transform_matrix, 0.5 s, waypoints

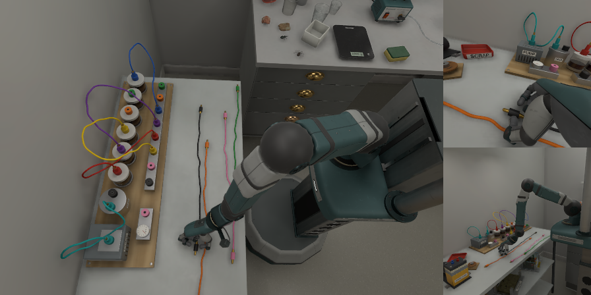R 511 261 7, 0 49 -87, 98 -17 -10, 16, tips 17 25 107, 17 69 108, 6 44 75. Base. Camera 477 358 994, -5 -44 -90, -100 -1 6
matrix: 0.200 0.980 -0.003 0.511 0.853 -0.173 0.492 0.261 0.482 -0.101 -0.870 0.007; gripper: 0.016; thumb: 0.017 0.025 0.107; index: 0.017 0.069 0.108; middle: 0.006 0.044 0.075
base: 0.000 0.000 0.000

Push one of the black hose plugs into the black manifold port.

matrix: 0.200 0.980 0.000 0.511 0.853 -0.174 0.492 0.263 0.482 -0.099 -0.870 -0.004; gripper: 0.015; thumb: 0.017 0.027 0.107; index: 0.017 0.067 0.108
